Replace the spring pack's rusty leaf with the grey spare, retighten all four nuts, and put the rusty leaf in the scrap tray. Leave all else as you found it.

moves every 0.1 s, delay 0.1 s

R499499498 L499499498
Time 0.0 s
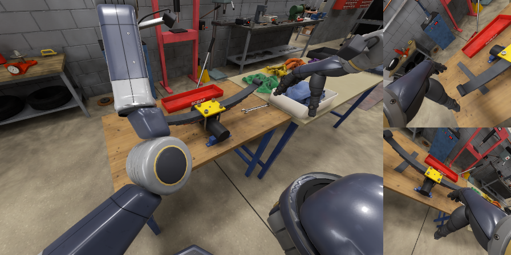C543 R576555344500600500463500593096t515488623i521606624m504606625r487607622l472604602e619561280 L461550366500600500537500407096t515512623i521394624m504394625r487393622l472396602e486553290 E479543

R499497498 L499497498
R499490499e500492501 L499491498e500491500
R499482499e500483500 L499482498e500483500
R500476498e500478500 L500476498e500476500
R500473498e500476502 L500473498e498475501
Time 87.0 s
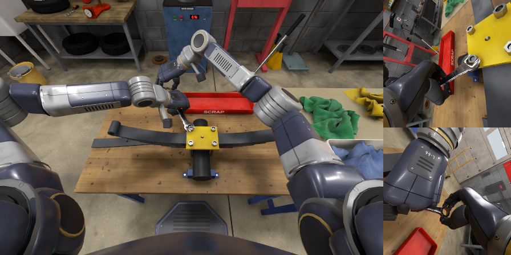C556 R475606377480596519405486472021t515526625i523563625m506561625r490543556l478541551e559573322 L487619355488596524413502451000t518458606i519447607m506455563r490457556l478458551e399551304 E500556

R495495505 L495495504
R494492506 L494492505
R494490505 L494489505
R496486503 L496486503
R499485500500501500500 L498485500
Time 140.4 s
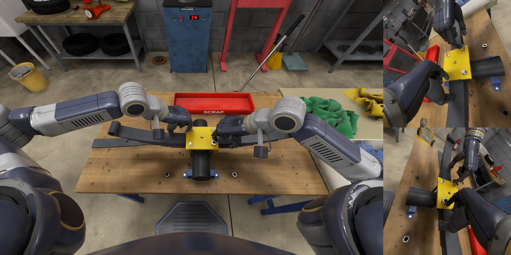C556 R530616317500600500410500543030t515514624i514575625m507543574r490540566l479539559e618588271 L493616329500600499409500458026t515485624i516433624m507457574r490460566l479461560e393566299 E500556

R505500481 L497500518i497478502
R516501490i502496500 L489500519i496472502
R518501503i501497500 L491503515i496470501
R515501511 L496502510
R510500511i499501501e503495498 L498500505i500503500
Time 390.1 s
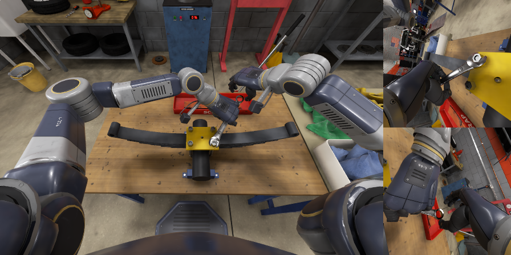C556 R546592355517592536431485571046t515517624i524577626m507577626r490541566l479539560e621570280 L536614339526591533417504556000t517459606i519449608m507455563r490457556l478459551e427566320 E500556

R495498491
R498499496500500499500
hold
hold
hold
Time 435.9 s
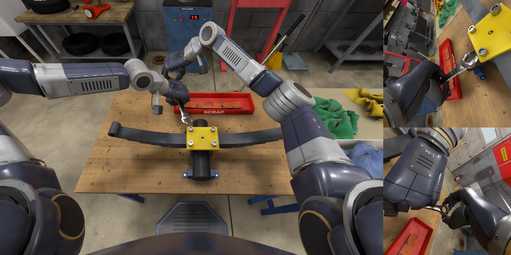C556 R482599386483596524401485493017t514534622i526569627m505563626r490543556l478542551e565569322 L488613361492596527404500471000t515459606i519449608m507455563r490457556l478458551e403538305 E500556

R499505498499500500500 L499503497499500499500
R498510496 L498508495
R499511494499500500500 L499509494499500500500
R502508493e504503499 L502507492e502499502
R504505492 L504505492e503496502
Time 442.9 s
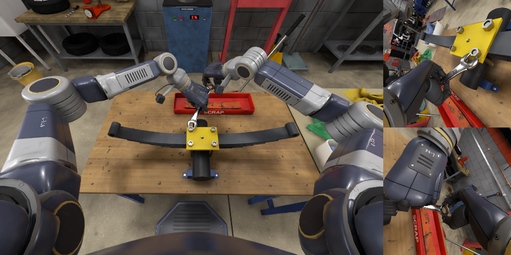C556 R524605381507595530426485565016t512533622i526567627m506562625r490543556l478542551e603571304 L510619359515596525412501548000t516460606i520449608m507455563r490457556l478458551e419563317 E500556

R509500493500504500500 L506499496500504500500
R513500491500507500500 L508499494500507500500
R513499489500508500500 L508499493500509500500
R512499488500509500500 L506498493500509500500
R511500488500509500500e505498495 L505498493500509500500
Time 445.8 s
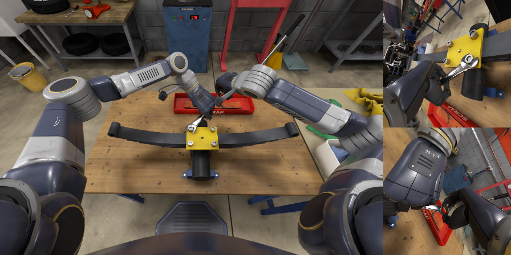C556 R536605366517595525455484588016t512534622i526567627m506562626r490543556l478542551e610574295 L516619350523596518436501577000t516460606i520450608m507455563r490457556l478458551e428565320 E500556

L499499498500501499500
L499499499
hold
hold
hold
R499499498
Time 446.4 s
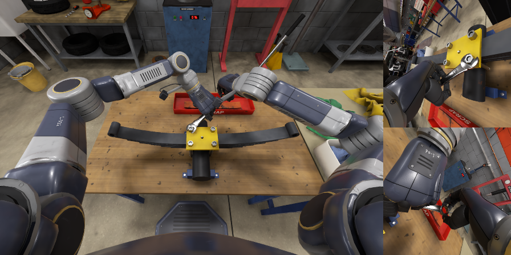C556 R537605365518595525457485589016t512534622i526567627m506562626r490543556l478542551e610574296 L517619350524596517437502578000t516460606i520450608m507455563r490457556l478458551e428566320 E500556

Rt503519492m500494498
R499500498
hold
hold
R503499492500504500500 L501498496500505500500
R508499486500509500500e502498498 L504498493500509500500
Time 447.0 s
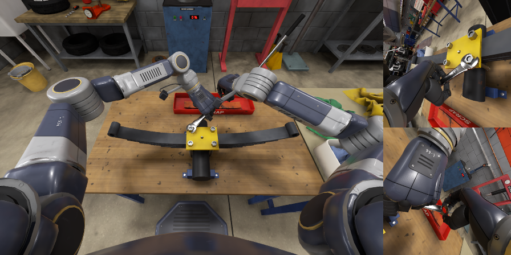C556 R537605365518595525458485589016t512534622i526567627m506563626r490543556l478542551e610574295 L517619350524596517438502578000t516460606i520450608m507455563r490457556l478458551e429566321 E500556

R509499483499511500500 L505499492501511500500
R508499484500510500500 L504499493501510500500
R504499490500506500500 L502499495500506500500
hold
hold
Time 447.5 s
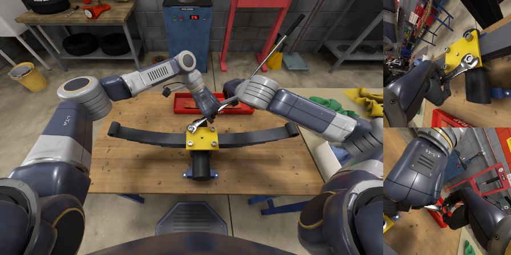C556 R542605358522595522472484595016t512534622i526567627m506563626r490543556l478542551e611574294 L519619347527595514451501587000t516460606i520450608m507455563r490457556l478458551e433566322 E500556

hold
R496499503500496500500 L497499500500497500500e498498500
R494499506500494500500 L496499502500494500500e494496499
R495499505500496500500 Le496498499
R497499501500498500500 L498498500500498500500
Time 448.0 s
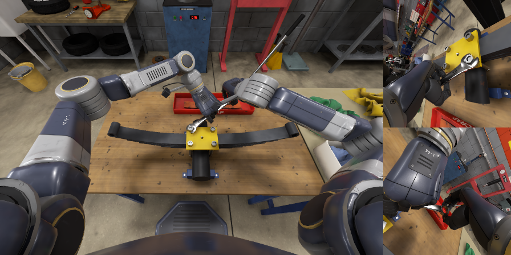C556 R540605361521595523468485593016t512534622i526567627m506563626r490543556l478542551e610574295 L518619348526596515447501585000t516460606i520450608m507455563r490457556l478458551e432565322 E500556

R500499500 L500498500
R501498501 L501498501
R503498503 L503498502
R504498504t503515495i497487497m500495499 L504497504
R506497505t503513496i497488497 L505496505
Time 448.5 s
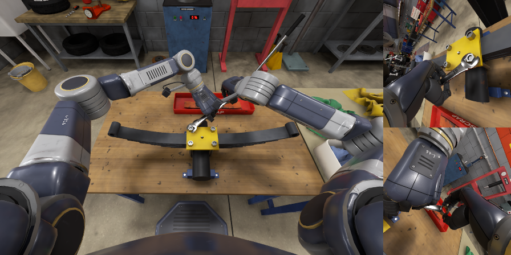C556 R541605362520595523467485593016t512534622i526567627m506563626r490543556l478542551e611574294 L520619350525596515446501584000t516460606i520450608m507455563r490457556l478458551e434565322 E500556

R506495506t503512497m500496499 L505495506
R506492506i498488497m500496498 L505492506
R505489506i498489497 L505489505
R504486504 L503486503
R500485502500499500500 L500485502
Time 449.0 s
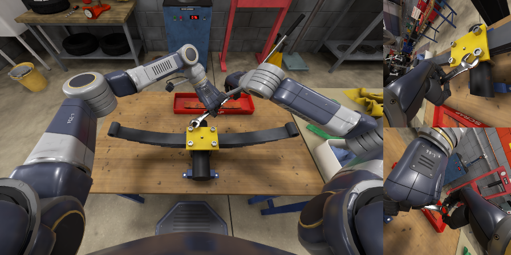C556 R544601366520595523467485593017t513533623i526567627m506563626r490543556l478542551e612571294 L522615353525596515446501584000t516460606i520450608m507455563r490457556l478458551e439563323 E500556

R493490505500495500500 L495490500500495500500
R485497508500490499500e495495507 L490496500500490500500e482498498
R479499510500487500500e494496509 L486499501500487500500e478497495
R477499511501485500500 L484499502500486500500e477499495
R475500512501484500500 L483499502501484499500e473498493
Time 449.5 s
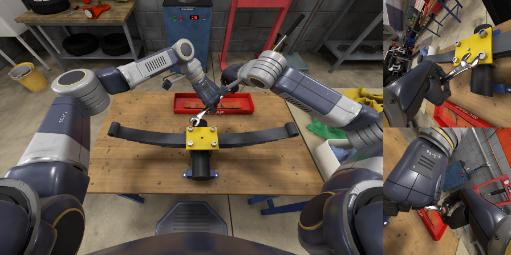C556 R538598370517595525452485587017t513533623i526567627m506563626r490543556l478542551e609569298 L518612355522596519433501574000t516460606i520450608m507455563r490457556l478458551e430561321 E500556

R472500513500482500500 L483500502500482499500
R470499513500481500500t502514495 L482500502500481500500
R469499512500482500500 L482500502500481500500
R469500511501482501500t503516494i497487497m500495498 L482499502500482500500
R469500510501481501500t503512496i497489497m500496499 L482499502500482500500e478491489
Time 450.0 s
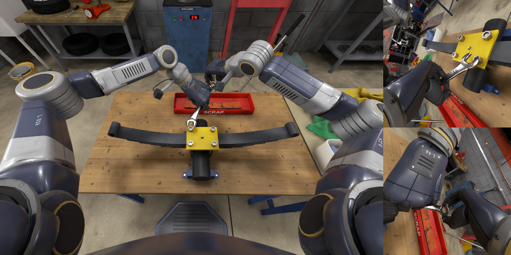C556 R522598378507595529426486565017t512534622i526567627m506563626r490543556l478542551e601569306 L509612357515596525412501547000t516460606i520450608m507455563r490457556l478458551e415559316 E500556

R469500509500481500500t503513496i497488497 L483499502500482500500e481488490
R468499509500481500500t502512496i497489497 L483499502500482500500e484487490
R468500508501481500500t503515495i497487497m500495498 L483500502500481500500
R468500506501482500500t503517494m500494498 L483500502500481500500
R468500505500482500500t503519493i497485496m500493497 L484499503500482500500
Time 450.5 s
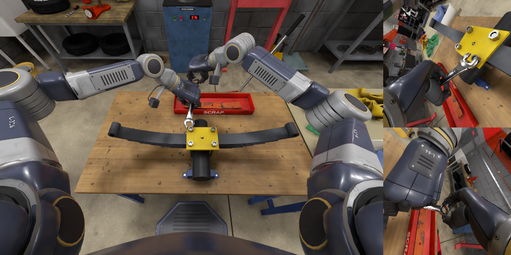C556 R504599384496595530407485535017t513534622i526567627m506563626r490543556l478542551e588570314 L499613359505596529401501513000t516460606i520450608m507455563r490457556l478458551e405552310 E500556

R468500504500482500500e468500514 L484499503501482500500
R471500503501483500500e469499512 L486499502501483500500
R475499502501485500500t503515494i497487496m500495498e470499510 L487499502500485500500
R478499500500487500500t503512496i498489497m500496499e472498508 L489499502500487500500e500481496
R481499500500488501500e474497507 L491499501500489500500e502482497
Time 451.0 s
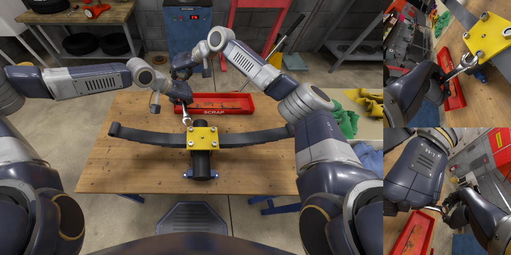C556 R487599386487595527401485504016t512534622i526567627m506563626r490543556l478542551e571569321 L491613361496596529402501482000t516460606i520450608m507455563r490457556l478458551e402540306 E500556

R489499500501493501500e484498504 L495499500500493500500
R497499499501498500500e494500501
hold
hold
R501499499500500500500
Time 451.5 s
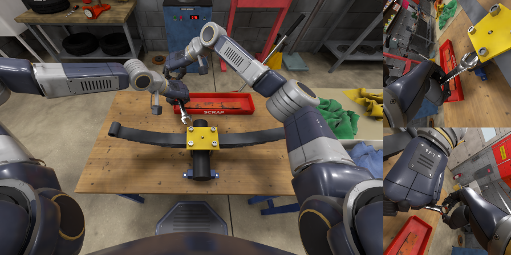C556 R483599386484595526401485495017t513534622i527567627m506563626r490543556l478542551e568569321 L488613361493596529404501473000t516460606i520450608m507455563r490457556l478458551e403537305 E500556

L500499499
hold
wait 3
R502499499 L502499498
hold
hold
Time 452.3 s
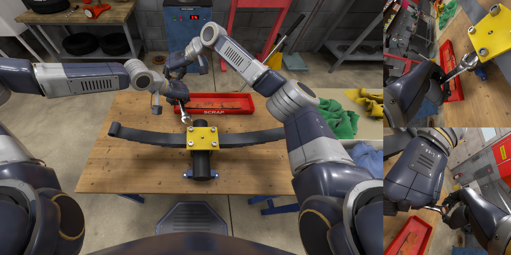C556 R483599386484595526401485495017t513534622i527567627m506563626r490543556l478542551e568569321 L489613361493596529404501473000t516460606i520450608m507455563r490457556l478458551e403537305 E500556

hold
R500505498499499502500 L499505498499499502500
R500511497498499504500 L499510496498499504500
R501512495498499503500 L501510495499499503500
R503509493 L502508493
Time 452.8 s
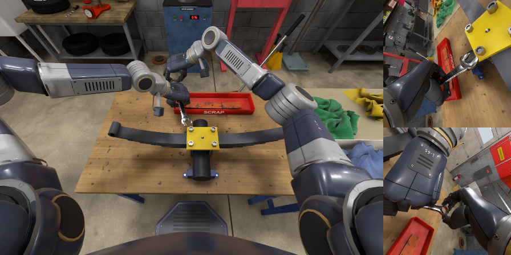C556 R483602386481595524402482495017t513534622i527567627m506563626r490543556l478542551e568571321 L488616361490596527404497472000t516460606i520450608m507455563r490457556l478458551e404537306 E500556

R503505492 L503504492500500501500
R503502492 L503501493
R505500496i497489497 L504500496500500500500
R506500499500501500500 L505499499
R510500501500504501500 L507499501500504500500
